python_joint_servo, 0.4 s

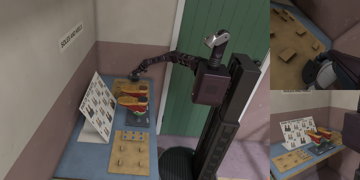R joints 74 60 -105 52 122 -28 -32, 569 -462 786, 0 0 -100, 99 13 0, 67, tips 13 -1 105, 20 79 105, 5 79 105, -8 34 55, -18 33 50. Torso joints 628. Base. Camera 350 1011 1676, 12 -82 -56, -98 -18 6
arm.servo_j([1.295, 1.042, -1.827, 0.914, 2.127, -0.491, -0.552])
arm.gripper.move(0.067)
arm.move_thumb(0.013, -0.001, 0.105)
arm.move_index(0.020, 0.079, 0.105)
arm.move_middle(0.005, 0.079, 0.105)
arm.move_ring(-0.008, 0.034, 0.055)
arm.move_little(-0.018, 0.033, 0.050)
torso.move(0.628)
base.move(0.000, 0.000, 0.000)

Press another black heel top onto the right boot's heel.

arm.servo_j([1.288, 1.040, -1.823, 0.913, 2.129, -0.486, -0.556])
arm.gripper.move(0.066)
arm.move_thumb(0.013, 0.001, 0.105)
arm.move_index(0.020, 0.077, 0.105)
arm.move_middle(0.005, 0.076, 0.105)
arm.move_little(-0.017, 0.033, 0.050)
